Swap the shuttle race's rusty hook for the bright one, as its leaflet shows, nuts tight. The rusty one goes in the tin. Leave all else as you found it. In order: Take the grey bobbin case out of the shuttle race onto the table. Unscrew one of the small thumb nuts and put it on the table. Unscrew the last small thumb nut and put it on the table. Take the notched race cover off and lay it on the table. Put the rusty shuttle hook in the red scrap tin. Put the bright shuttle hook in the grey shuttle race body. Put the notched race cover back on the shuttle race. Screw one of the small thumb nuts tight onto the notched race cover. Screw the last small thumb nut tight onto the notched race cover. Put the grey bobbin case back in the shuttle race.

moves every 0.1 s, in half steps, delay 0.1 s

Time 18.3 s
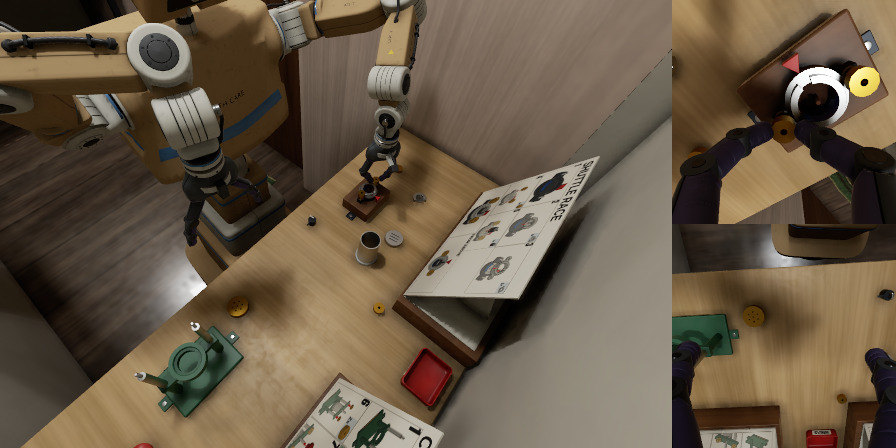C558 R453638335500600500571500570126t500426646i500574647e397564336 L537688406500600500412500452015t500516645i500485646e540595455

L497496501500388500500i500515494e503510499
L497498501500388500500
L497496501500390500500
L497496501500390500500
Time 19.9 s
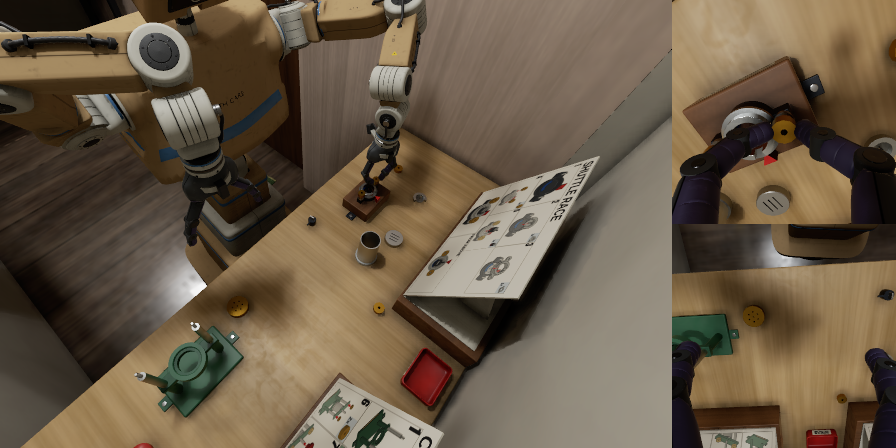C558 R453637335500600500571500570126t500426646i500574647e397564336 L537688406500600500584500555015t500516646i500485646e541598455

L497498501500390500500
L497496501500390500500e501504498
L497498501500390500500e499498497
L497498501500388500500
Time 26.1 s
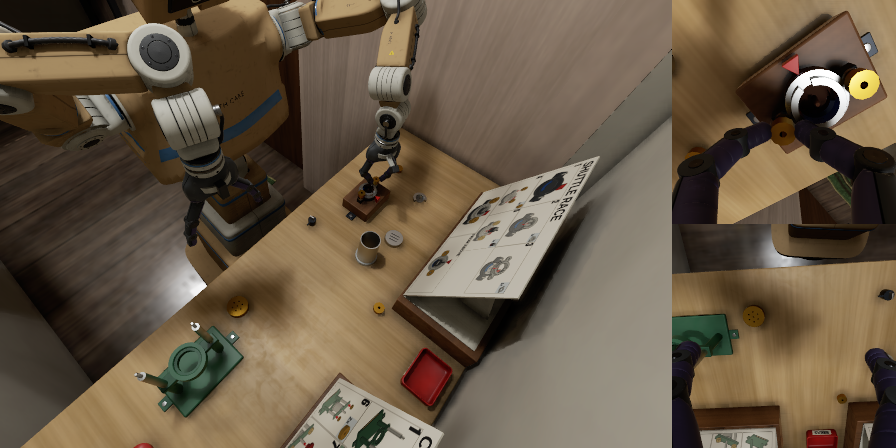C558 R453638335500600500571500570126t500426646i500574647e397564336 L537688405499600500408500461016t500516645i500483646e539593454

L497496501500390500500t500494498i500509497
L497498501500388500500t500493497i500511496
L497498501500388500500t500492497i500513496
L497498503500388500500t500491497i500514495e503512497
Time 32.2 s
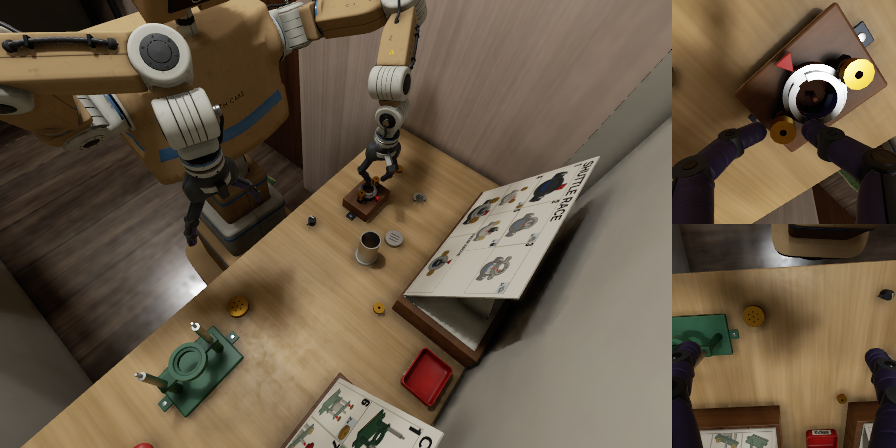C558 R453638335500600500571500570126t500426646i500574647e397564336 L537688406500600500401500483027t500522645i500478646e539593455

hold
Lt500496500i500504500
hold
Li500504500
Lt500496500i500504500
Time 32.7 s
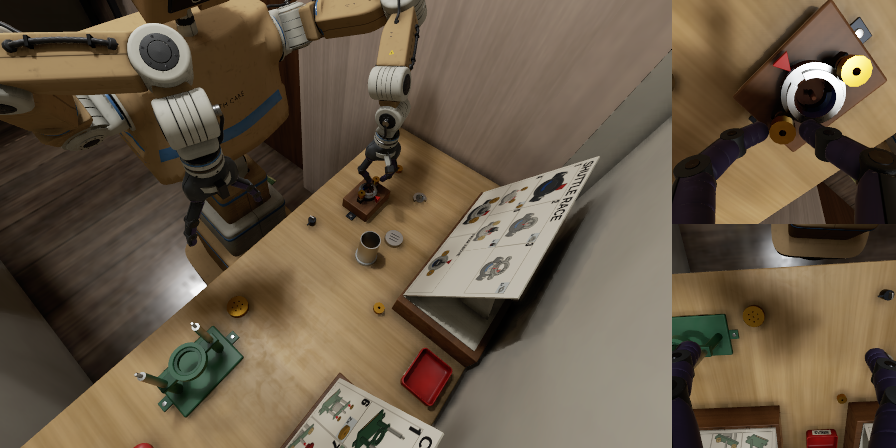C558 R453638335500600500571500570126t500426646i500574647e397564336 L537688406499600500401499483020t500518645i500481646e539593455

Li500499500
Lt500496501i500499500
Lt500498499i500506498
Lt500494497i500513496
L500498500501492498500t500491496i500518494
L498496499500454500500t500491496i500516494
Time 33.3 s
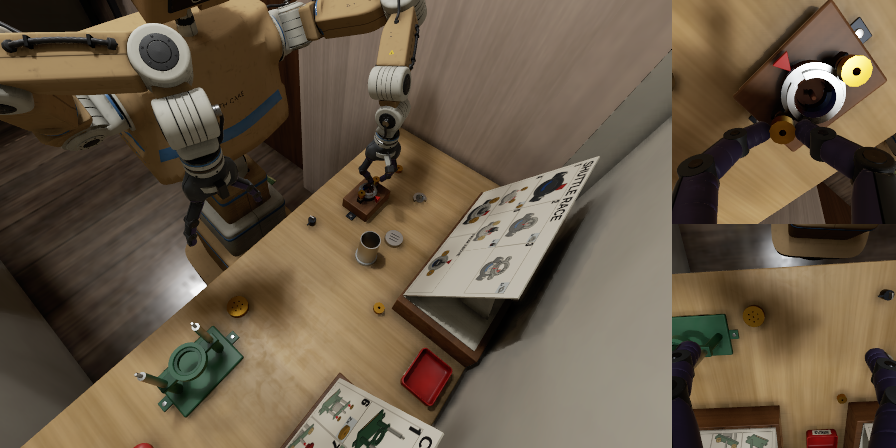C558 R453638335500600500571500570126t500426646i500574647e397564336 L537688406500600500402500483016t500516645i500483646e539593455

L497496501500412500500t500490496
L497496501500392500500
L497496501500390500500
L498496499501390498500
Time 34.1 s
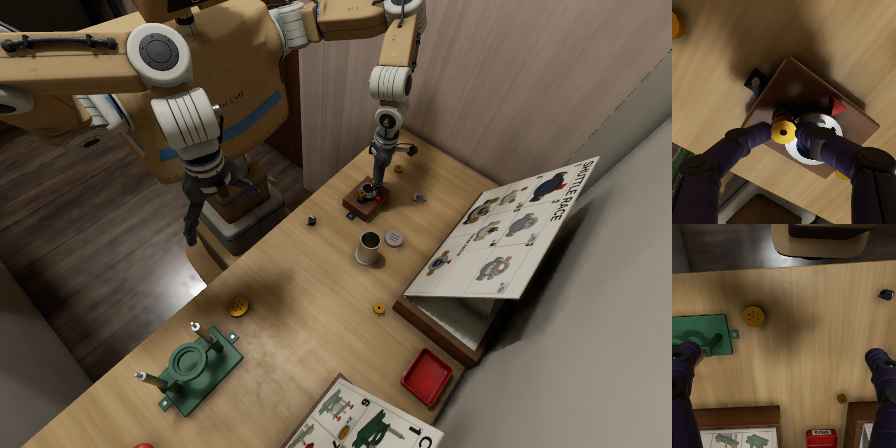C558 R453638335500600500571500570126t500426646i500574647e397564336 L537688406500600500517500402016t500516645i500484646e541598456

L497496501500388500500
L497498501500388500500e499502496
L497498501500390500500e496494494
L497496501500390500500
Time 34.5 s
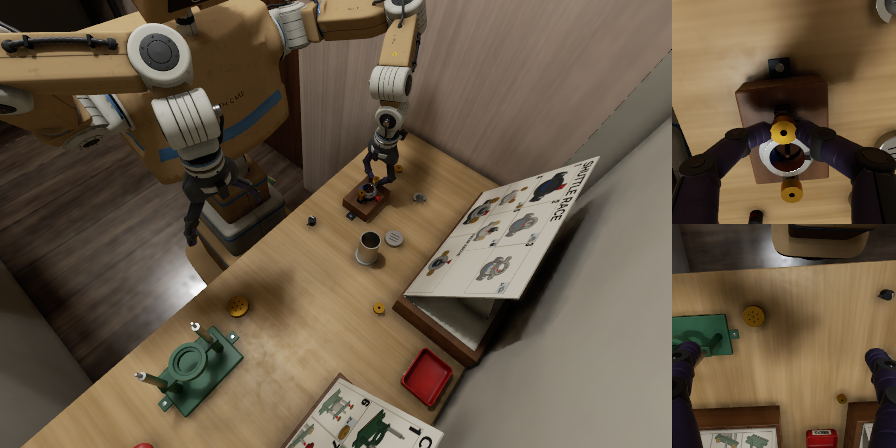C558 R453638335500600500571500570126t500426646i500574647e397564336 L537688405500600500579500439016t500516645i500484646e542598456

L497496501502392501500e501506496
L497498503502390501500e498500493
L497498503500388500500
L497496503500388500500e499500497
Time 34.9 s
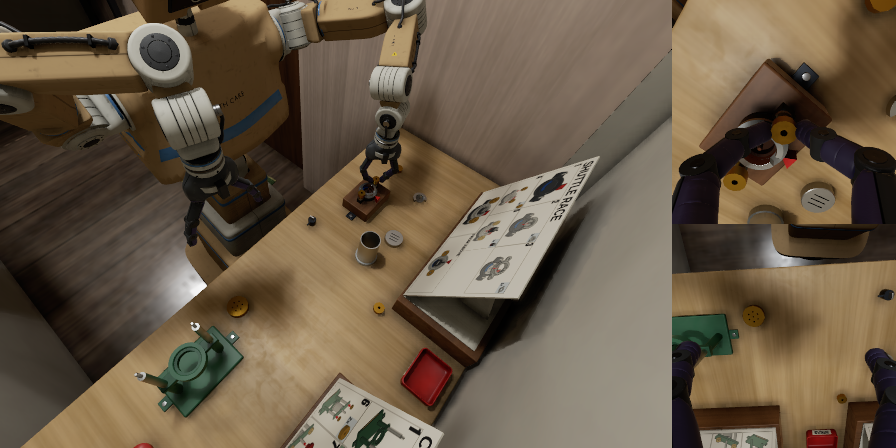C558 R453638335500600500571500570126t500426646i500574647e397564336 L537688406500600500599500516016t500516645i500484646e541598455

L497496501500388500500e498498495
L497498501500390500500
L496498501500390500500e499502496
L496496501500388500500e496494494
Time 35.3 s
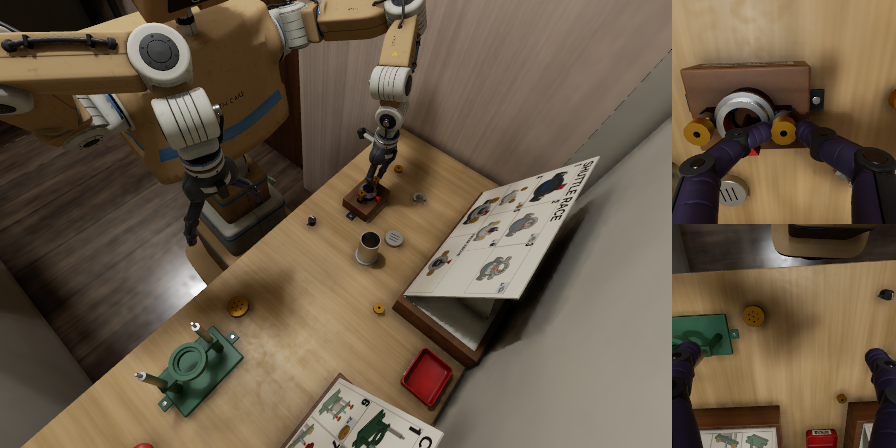C558 R453638335500600500571500570126t500426646i500574647e397564336 L537688406500600500546500589016t500516645i500484646e541598456

L496496501500388500500
L497498501500392500500e501502498
L497498501500396500500e499496497
L496496501500436500500
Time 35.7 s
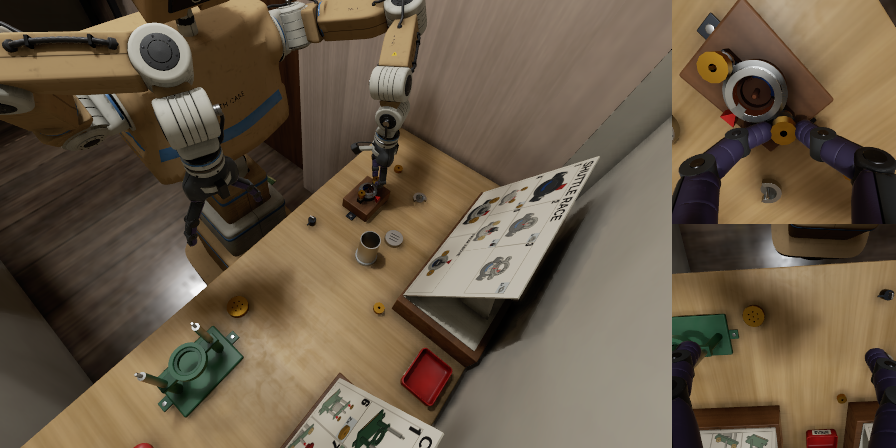C558 R453637335500600500571500570126t500426646i500574647e397564336 L537688406500600500476500597015t500516645i500484646e541598455

L496498501500476500500
L497498501
hold
Lt500493497i500511496
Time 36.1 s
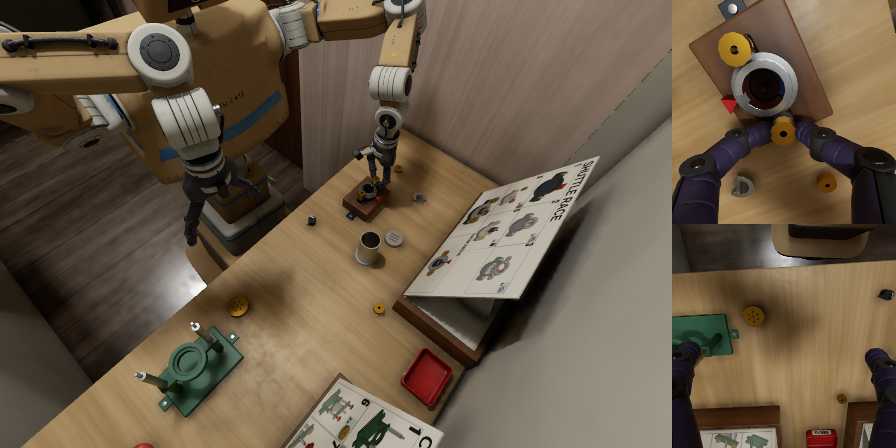C558 R453638335500600500571500570126t500426646i500574647e397564336 L537688406500600500458500591017t500516645i500483646e541598455

Lt500497499i500504499
Lt500501500i500499500
Lt500503500i500497500
Lt500503500i500497500
hold
Lt500502500
Lt500502500i500499500
L498496499500508500500i500499500
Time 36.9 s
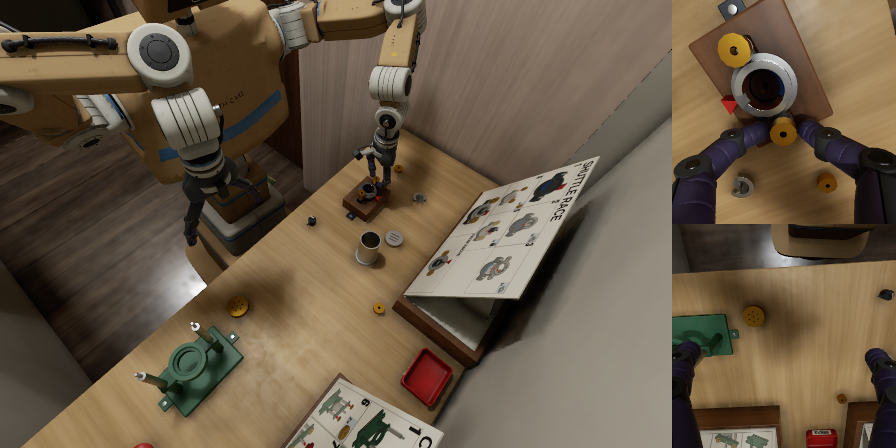C558 R453638335500600500571500570126t500426646i500574647e397564336 L537688406500600500458500591023t500520645i500480646e541598455

L498496499500546500500i500499500
L497496501498586499500i500499500
L497498501498608499500e493486495
L499498502500610500500
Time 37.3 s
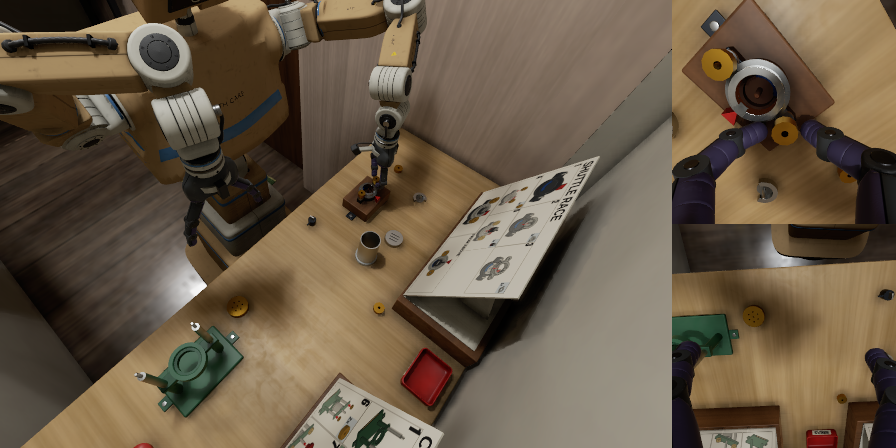C558 R453638335500600500571500570126t500426646i500574647e397564336 L537688406500600500490500600026t500521645i500479646e541597455

L497496501500610500500
L497496501500610500500e492486493
L497496501500610500500
L497498501500610500500e498498495
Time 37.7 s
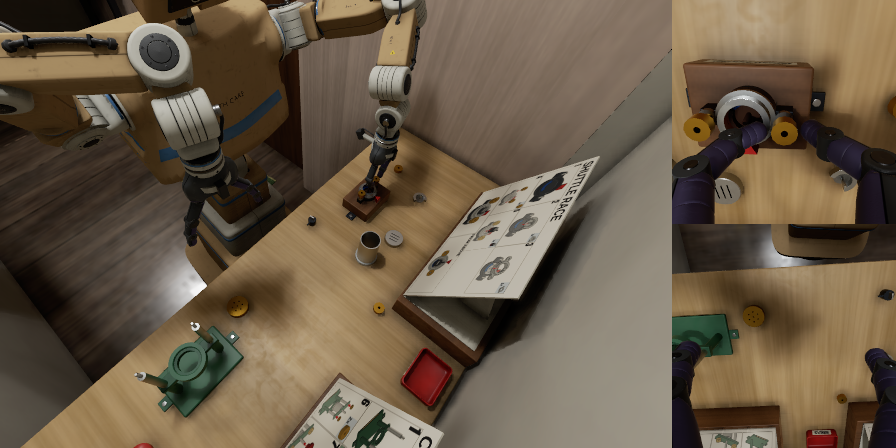C558 R453638335500600500571500570126t500426646i500574647e397564336 L537688406500600500566500575026t500521645i500479646e540594455

L497498501500612500500
L499498502501610498500e501506496
L499496502499610497500
L497496501500612500500
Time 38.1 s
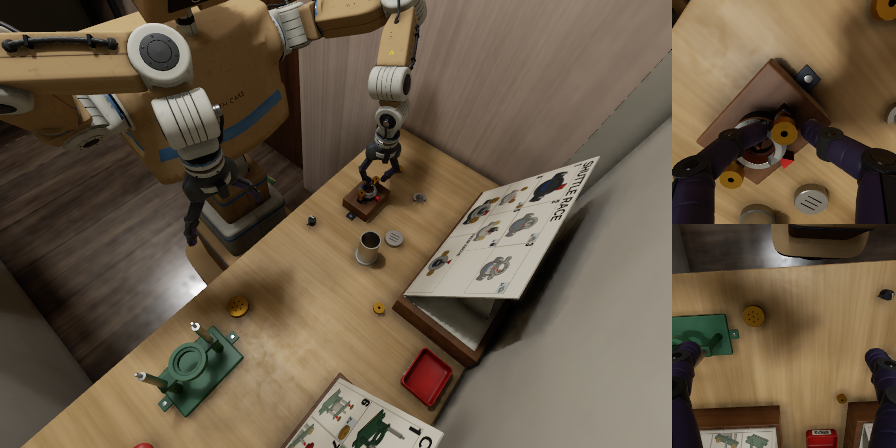C558 R453638335500600500571500570126t500426646i500574647e397564336 L537688406500600500600500491026t500521645i500479646e539593455

L497496501500612500500e501506496
L497498501500612500500
L497498501500610500500
L497496501498608499500e499504496
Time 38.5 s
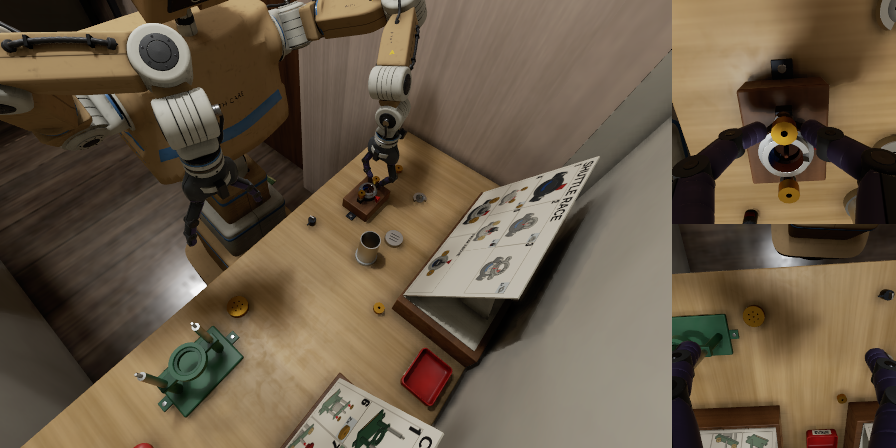C558 R453638335500600500571500570126t500426646i500574647e397564336 L537688406500600500560500420026t500521645i500479646e539593454

L497496501498610499500
L497498501500610500500
L497498501500612500500e499502496
L497498501500610500500
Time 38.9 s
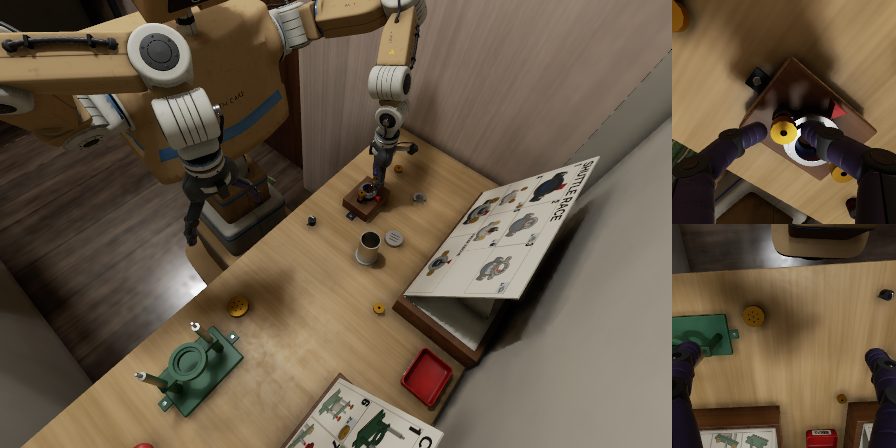C558 R453638335500600500571500570126t500426646i500574647e397564336 L537688406500600500482500402026t500521645i500479646e539593455

L499498502498612499500e501506496
L499496502498610499500
L497496501500610500500
L497496501500604500500
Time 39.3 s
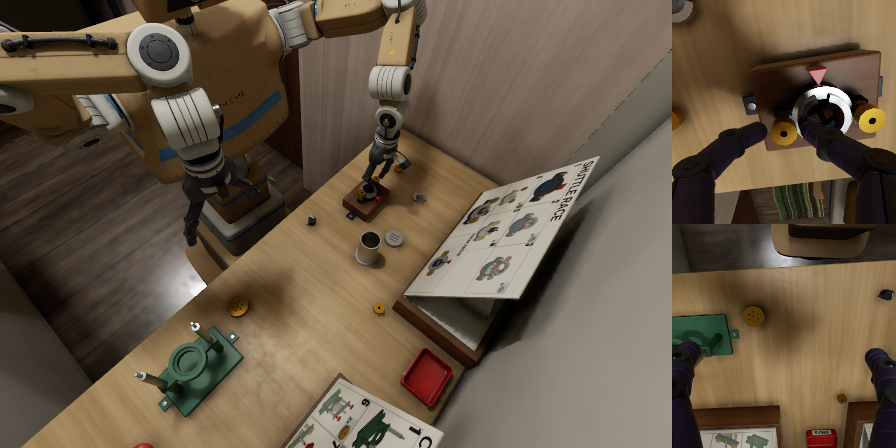C558 R453638335500600500571500570126t500426646i500574647e397564336 L537688406500600500415500447026t500521645i500479646e539592454

L498498499500566500500
hold
hold
hold
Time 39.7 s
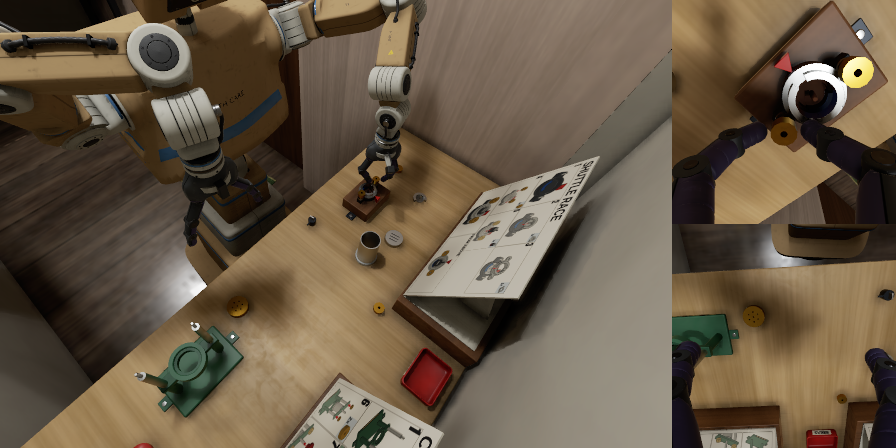C558 R453638335500600500571500570126t500426646i500574647e397564336 L537688406500600500401500483026t500521645i500479646e538591454

Lt500496500i500504500
hold
Li500504500
Lt500496500i500504500
Li500504500
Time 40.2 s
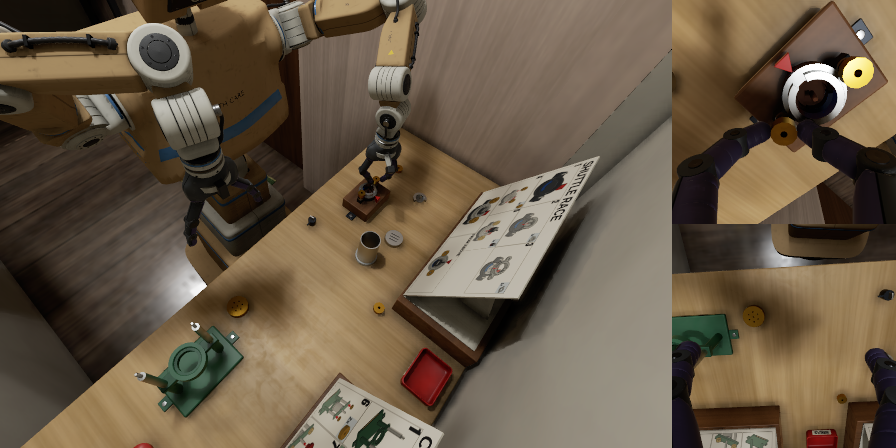C558 R453638335500600500571500570126t500426646i500574647e397564336 L537688406499600500401500483015t500516645i500485646e538591454

Lt500501500i500501500
Lt500497499i500506498
Lt500493497i500512495
Lt500489496i500516494
hold
L497496501500476500500i500515494
L497496501500432500500t500490496
L497496501501402498500
L497496501501392498500
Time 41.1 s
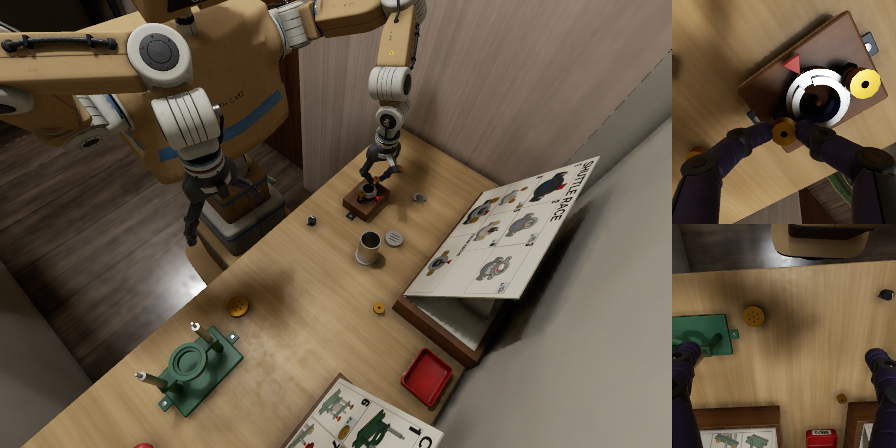C558 R453638335500600500571500570126t500426646i500574647e397564336 L537688406499600500413500451014t500516645i500485646e539593454

L497496501500390500500
L497496501500390500500
L497496501500390500500
L497496501500390500500e503510499
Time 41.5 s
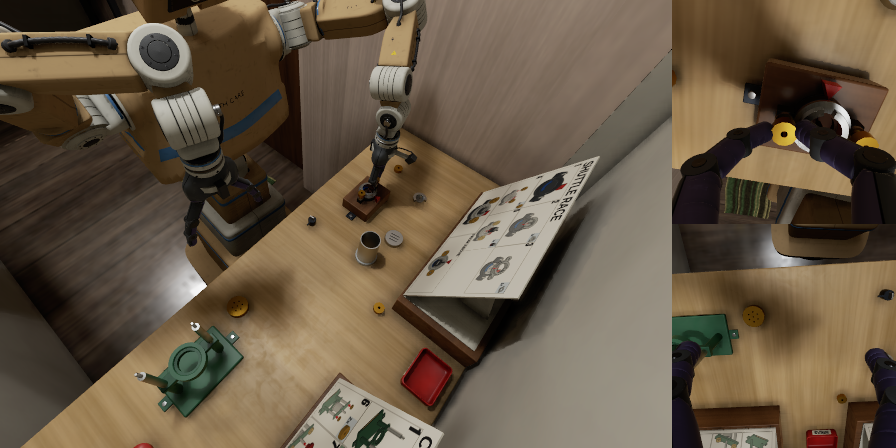C558 R453638335500600500571500570126t500426646i500574647e397564336 L537688406500600500476500403014t500516645i500485646e541597456

L497498501500388500500
L496496501501390498500
L497496501500390500500e498498495
L497496501500390500500
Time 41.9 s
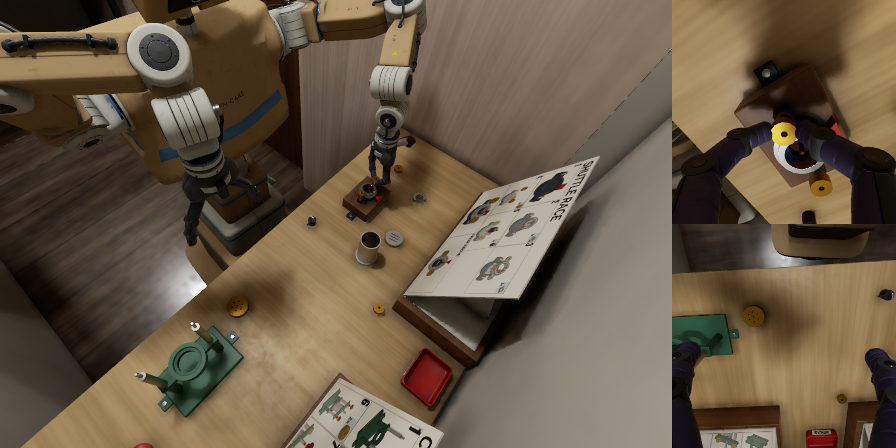C558 R453638335500600500571500570126t500426646i500574647e397564336 L537688406500600500556500417014t500516645i500485646e541598456

L497496501500392500500
L498498499500390500500e496496492
L498498499500388500500
L497496501500388500500
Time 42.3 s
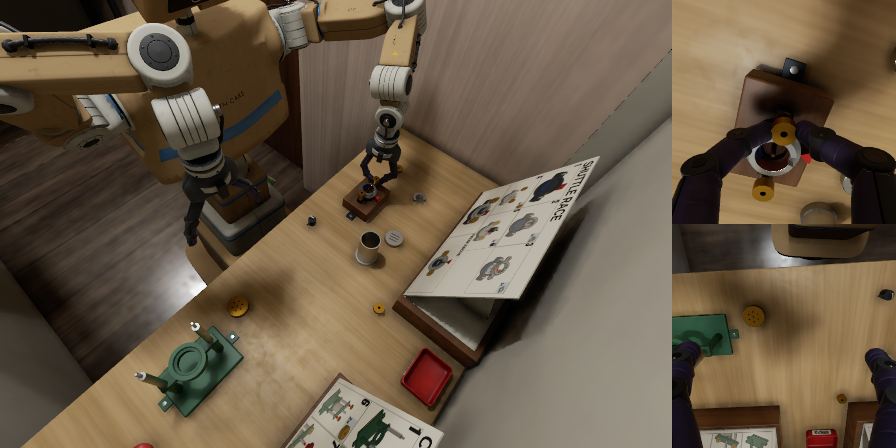C558 R453637335500600500571500570126t500426646i500574647e397564336 L537688406500600500599500485014t500516645i500485646e541598456

L497496501500390500500e498500495
L497496501500388500500
L498496499500388500500e498498495
L498498499499388502500e498496495
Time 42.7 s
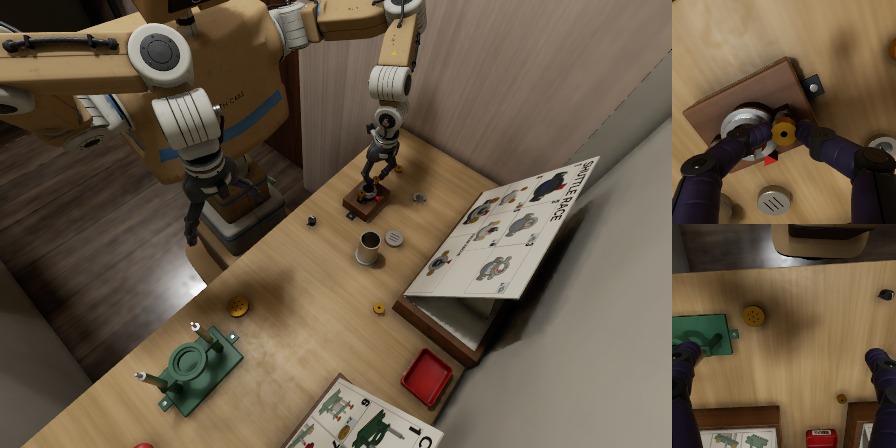C558 R453638335500600500571500570126t500426646i500574647e397564336 L537688406501600500584500554014t500516645i500485646e541598456

L497496501500390500500
L497496501500388500500e499502496
L497498501500390500500e498498495
L497498501500390500500
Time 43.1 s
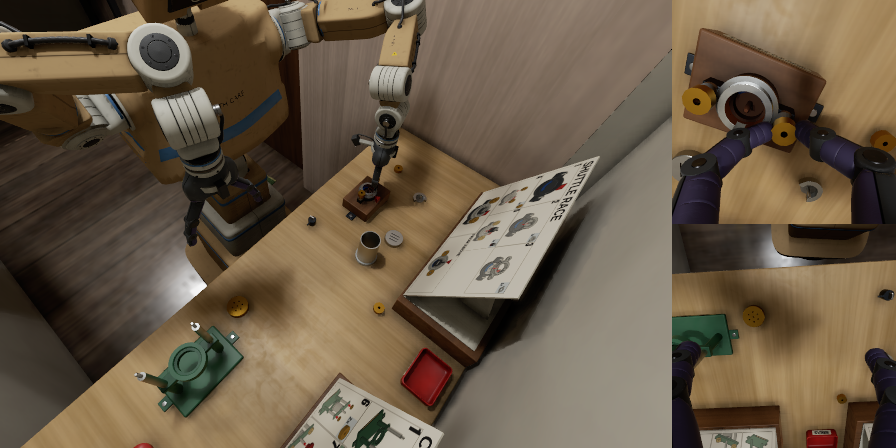C558 R453638335500600500571500570126t500426646i500574647e397564336 L537688406500600500505500600014t500516645i500485646e541598455

L497496501500416500500
L499494502500456500500
L497492501
L497488501
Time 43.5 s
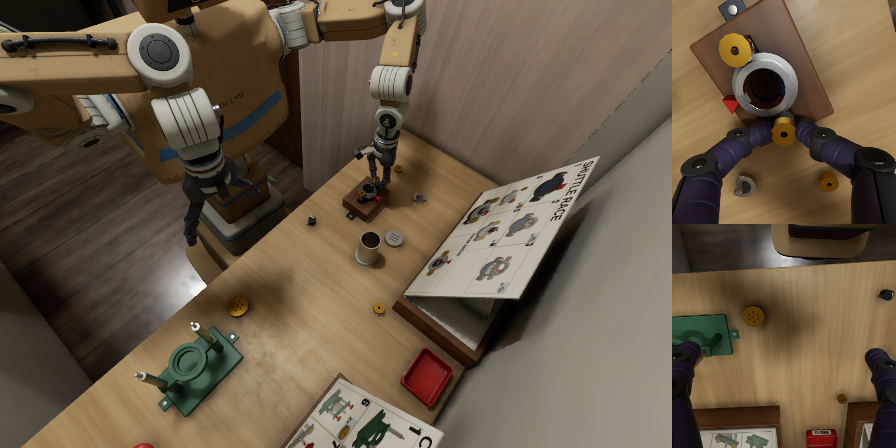C558 R453638335500600500571500570126t500426646i500574647e397564336 L537687406500600500457500590014t500516645i500485646e542599456

L497484501e494486498
L497482501e492480497
L497482501e494484498
Le497494497
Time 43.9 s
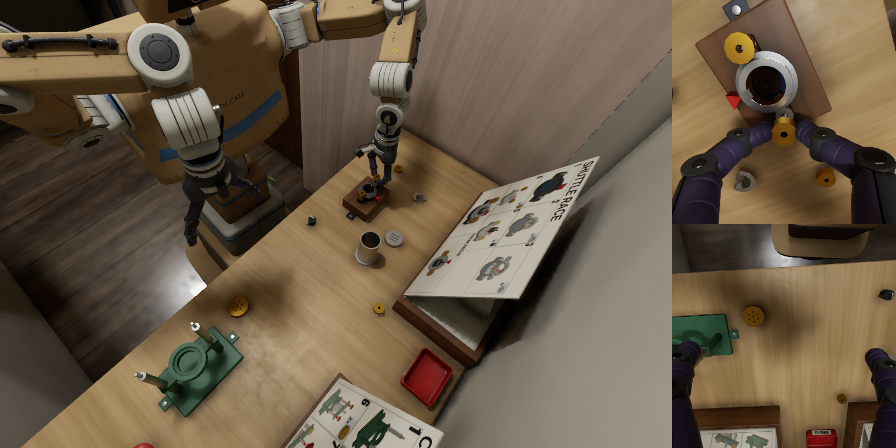C558 R453637335500600500571500570126t500426646i500574647e397564336 L537685406500600500457500590014t500516645i500485646e541596456

L497496501
hold
hold
L505488493500540500500
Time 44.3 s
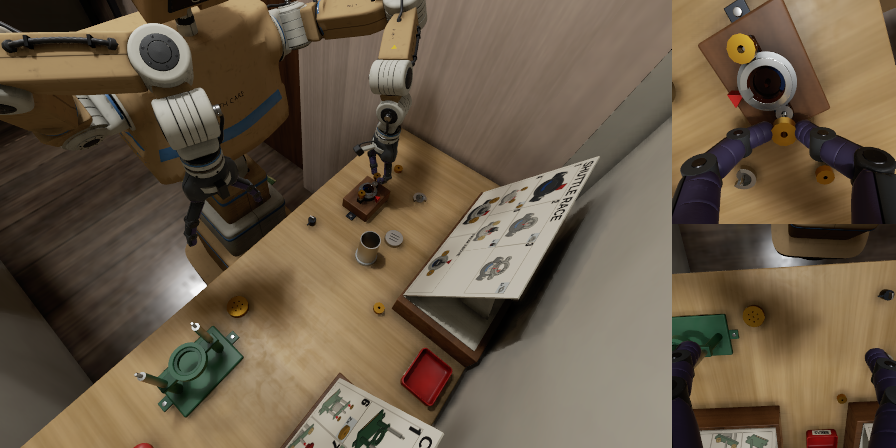C558 R453638335500600500571500570126t500426646i500574647e397564336 L537684406500600500457500590014t500516645i500485646e541596456

L514478484500580500500
L523478472500594500500e482480472
L531486462498594499500e477480459
L537492456498594499500
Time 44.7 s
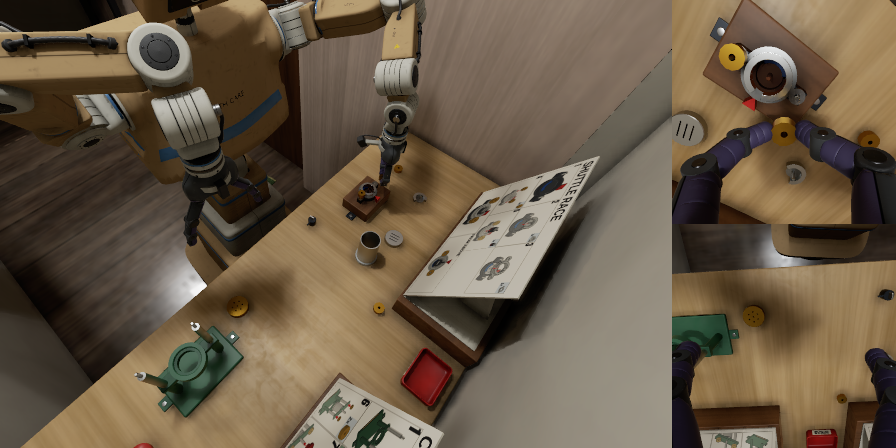C558 R453638335500600500571500570126t500426646i500574647e397564336 L542681400500600500520500598014t500516645i500485646e537592451

L540496455500594500500
L540506455501598498500e479522441
L537516458499596497500e485538443
L530532464498596499500e489550449
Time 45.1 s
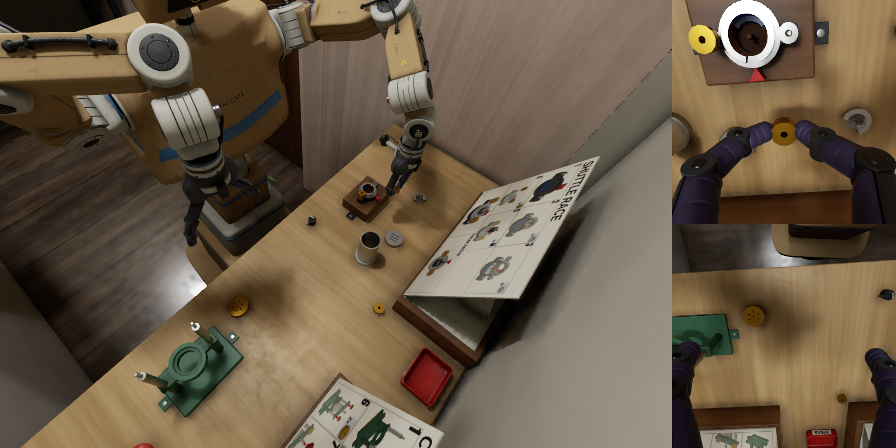C558 R453638335500600500571500570126t500426646i500574647e397564336 L550682391499600501574500568014t500516645i500485646e534593442

L522546474498594499500e491552456
L513554483499596497500e493554466
L506554489499596497500e496550475
L501550496498594499500e501542485
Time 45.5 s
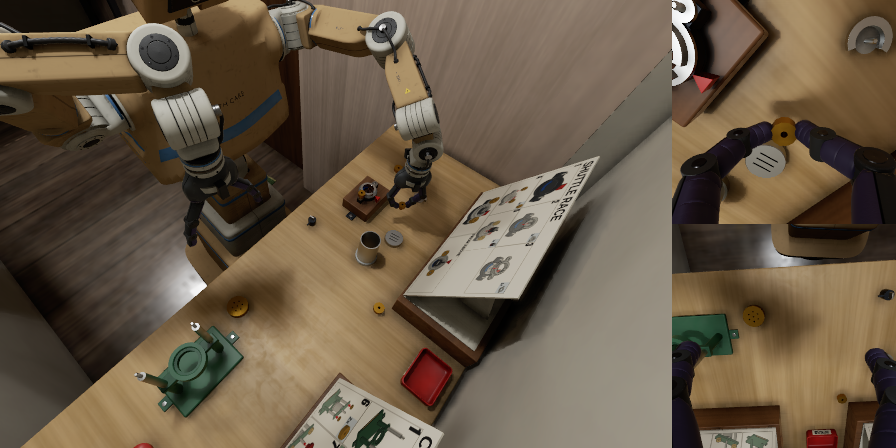C558 R453638335500600500571500570126t500426646i500574647e397564336 L555694385499600501600501494014t500516645i500485646e532606432

L500540500498586499500e500536489
L499532504499554497500e502530494
L497526503499520497500
L497518503
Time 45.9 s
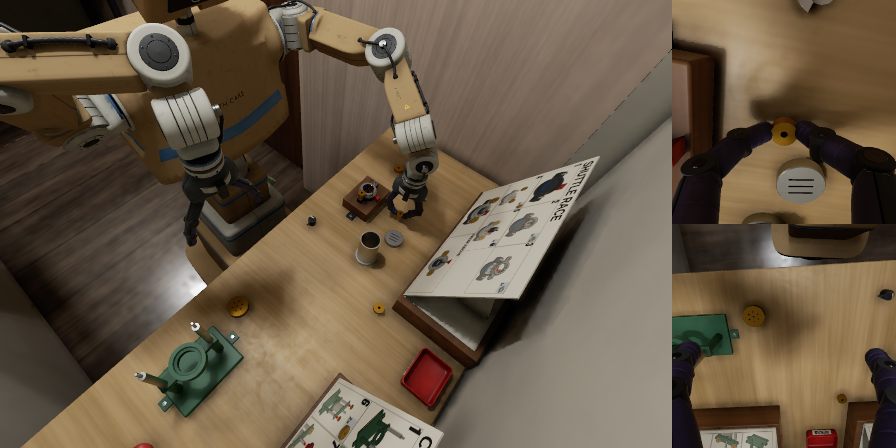C558 R453637335500600500571500570126t500426646i500574647e397564336 L555702385500600500589500454014t500516645i500485646e532611432

L497510501
hold
hold
L497498503500500500500t500493498i500511496
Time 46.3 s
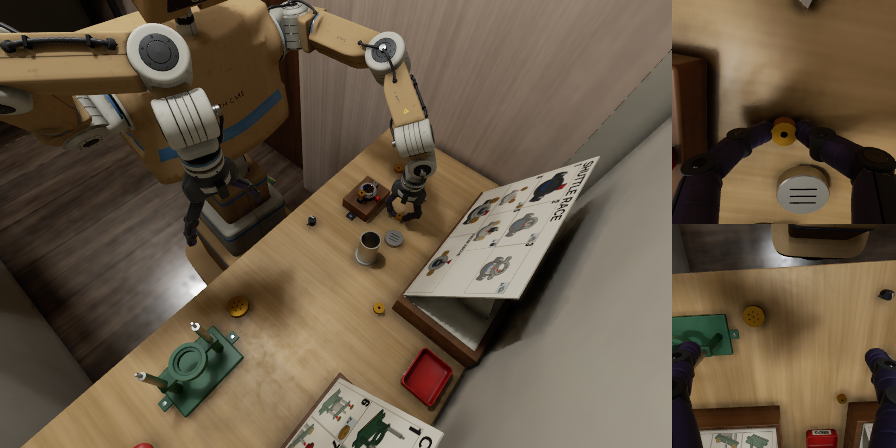C558 R453638335500600500571500570126t500426646i500574647e397564336 L555703385500600500589500454014t500516645i500485646e532612431

Lt500497499i500504499
Lt500501500i500499500
Lt500503500i500497500
Lt500505500i500495500
hold
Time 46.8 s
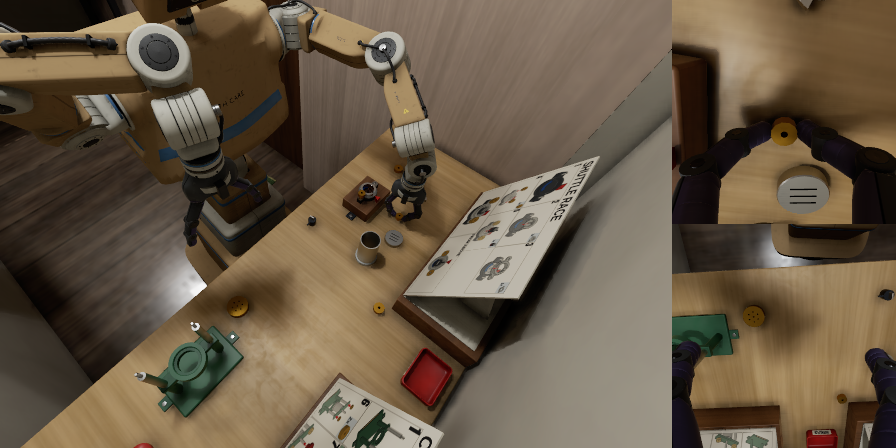C558 R453638335500600500571500570126t500426646i500574647e397564336 L555703385500600500589500454018t500518646i500483646e532612431

Li500496500
Lt500501500
L499494504t500501500
L499478504i500499500
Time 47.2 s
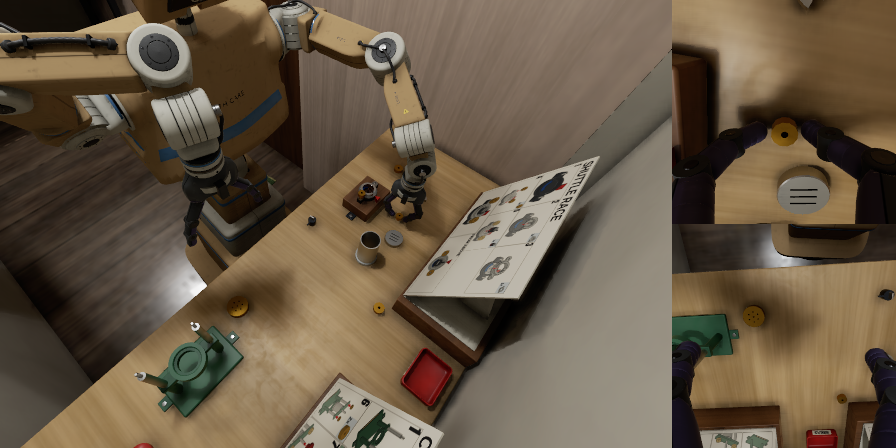C558 R453638335500600500571500570126t500426646i500574647e397564336 L555704385500600500589500454027t500522646i500478646e532612431

L497458503500506500500
L495446502500540500500
L492442504500576500500e493464502
L485442507500592500500
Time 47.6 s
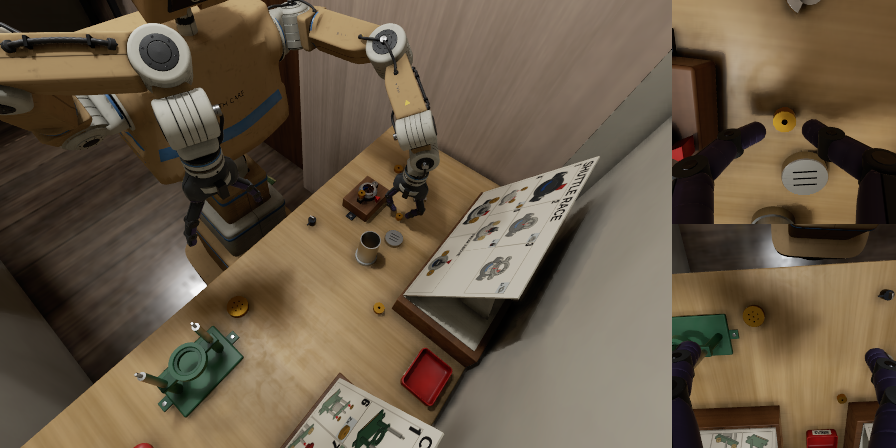C558 R453638335500600500571500570126t500426646i500574647e397564336 L555696385500600500582500443028t500522646i500478646e532607432

L476442508500596500500e493458508
L462448512502596501500e493458512
L450460516502596501500
L441476517500596500500
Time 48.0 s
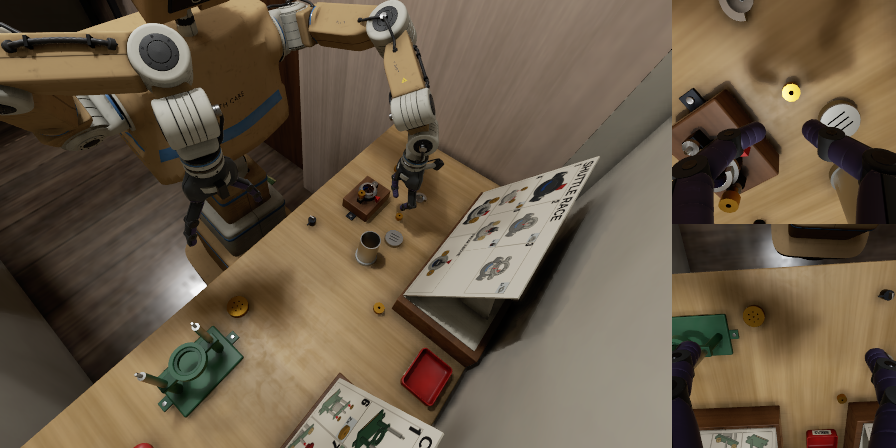C558 R453638335500600500571500570126t500426646i500574647e397564336 L550685386500600500525500403028t500523646i500478646e532597436

L438490518500594500500e503484516
L438494518500596500500
L438498518501596503500
L445498516501596503500
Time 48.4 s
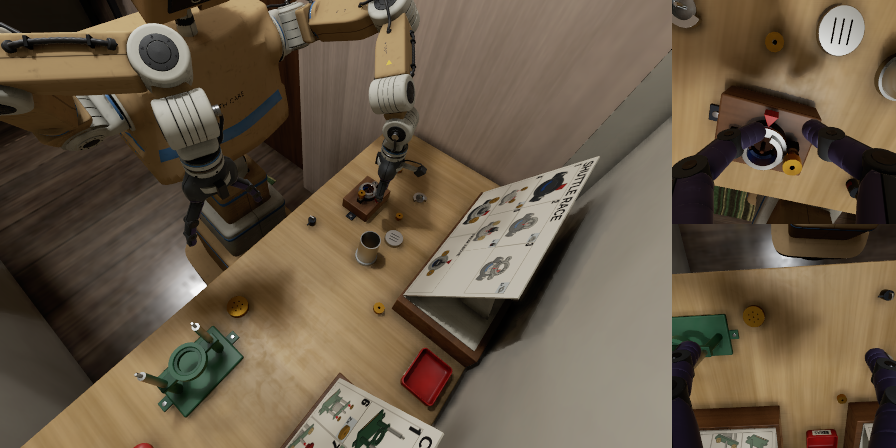C558 R453638335500600500571500570126t500426646i500574647e397564336 L538682389501600500455500411028t500523646i500478646e532591441

L453500513500596500500
L462500510500594500500
L471502509502588501500e498500495
L485500505501556503500e503506497
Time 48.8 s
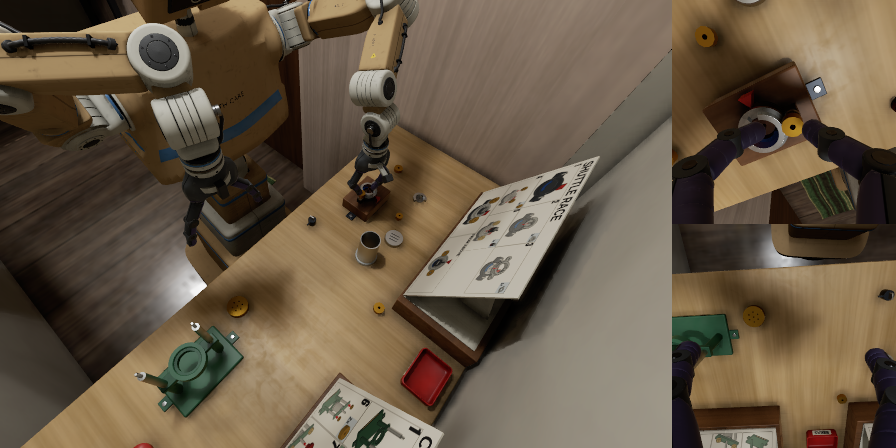C558 R453638335500600500571500570126t500426646i500574647e397564336 L528682392501600500407501463028t500523646i500478646e530587442

Le503506499
L499498502500502500500
hold
L497498501500502500500
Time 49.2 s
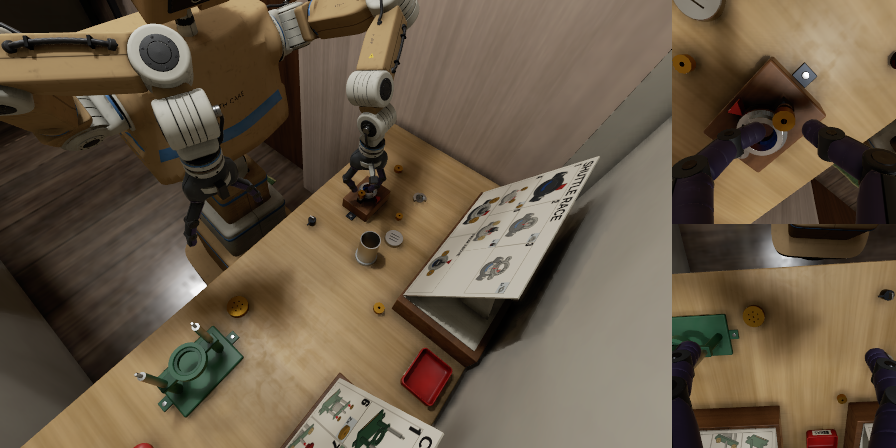C558 R453638335500600500571500570126t500426646i500574647e397564336 L526683393500600500401500487028t500523646i500478646e530587442

L497506501500510500500
L499516502500520500500
L499522502498516499500
L499520502
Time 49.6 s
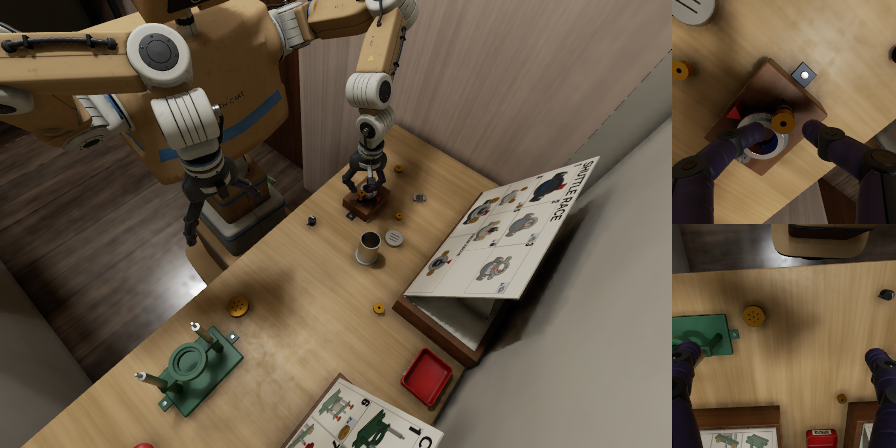C558 R453638335500600500571500570126t500426646i500574647e397564336 L526685393500600500400500495028t500523646i500478646e531588441

L497510503
hold
hold
hold
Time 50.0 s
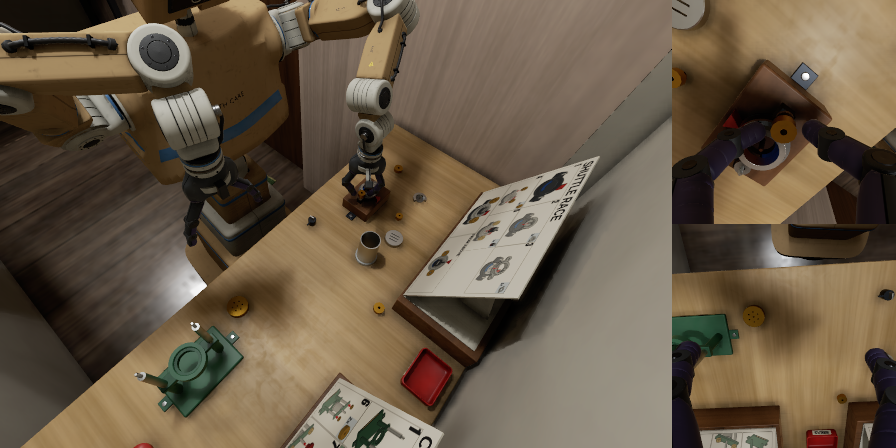C558 R453638335500600500571500570126t500426646i500574647e397564336 L526688393500600500400500498028t500523646i500478646e531590441

Lt500496500i500504500
hold
Lt500496500i500504500
Lt500496500i500505500
Lt500496500
Lt500501500i500501500
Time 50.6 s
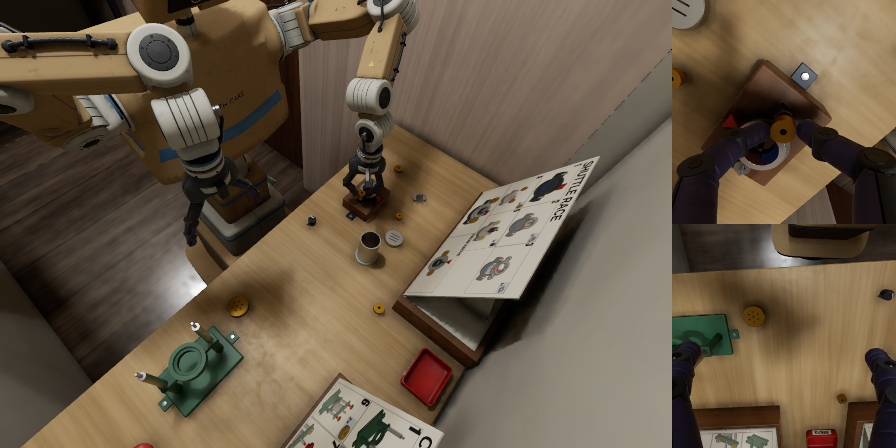C558 R453638335500600500571500570126t500426646i500574647e397564336 L526688393500600500400500498018t500517646i500482647e531590441

Lt500497499i500506498
Lt500493497i500512495
Lt500489496i500516493
Li500515494
L497496501500476500500i500515494
L499496502500432500500
L499496502500400500500
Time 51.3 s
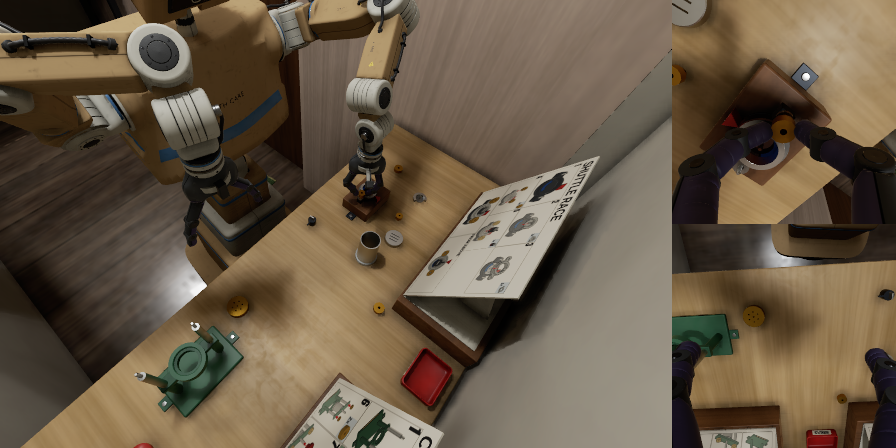C558 R453638335500600500571500570126t500426646i500574647e397564336 L526688393500600500401500484016t500516645i500484646e532591441

L500496500500390500500
L497498501500390500500
L497496501500388500500
L499496502500388500500
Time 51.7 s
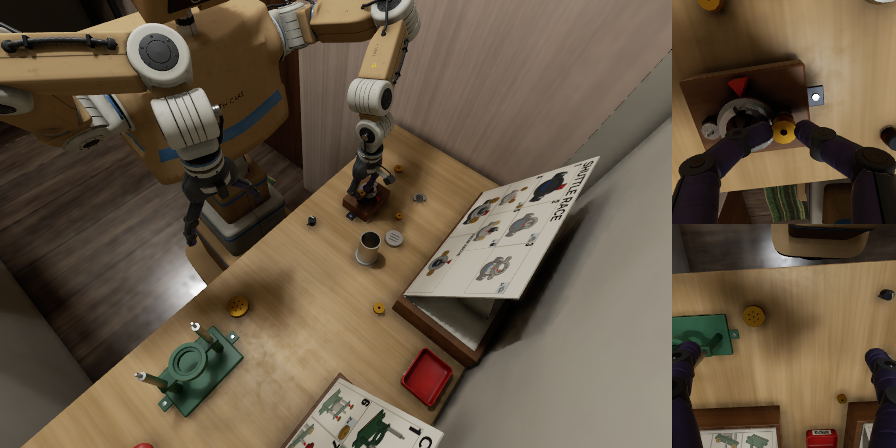C558 R453638335500600500571500570126t500426646i500574647e397564336 L526688393500600500444500417015t500516645i500484646e534595442

L499498502500390500500e504516495
L497498501500388500500
L497496501500388500500e499504496
L499496502500388500500
